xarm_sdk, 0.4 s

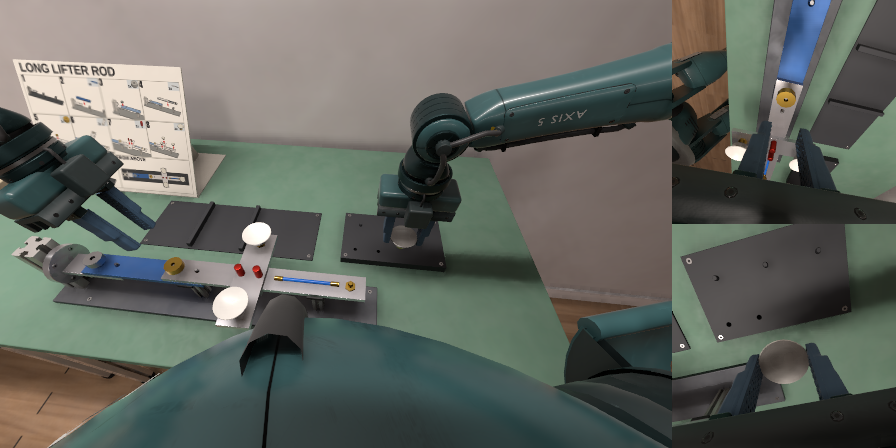R 361 -180 117, 1 0 -100, -29 -96 0, 47. L 379 227 196, -10 -33 -94, 96 -28 0, 28. Base. Head -10 50. Camera 105 -13 486, 63 -11 -77, -17 -98 0
right.set_servo_cartesian([361.2, -180.3, 116.8, 179.9, -0.6, -16.8])
right.set_gripper_position(359)
left.set_servo_cartesian([378.9, 227.1, 195.6, -179.7, 20.2, 73.7])
left.set_gripper_position(215)
base.move(0.0, 0.0, 0.0)
head.move(-9.9, 50.0)

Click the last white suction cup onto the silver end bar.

right.set_servo_cartesian([303.2, -105.3, 150.0, 180.2, -0.1, -16.5])
right.set_gripper_position(285)
left.set_servo_cartesian([378.9, 227.2, 195.9, -179.8, 20.2, 73.7])
base.move(-0.1, 0.0, 0.0)
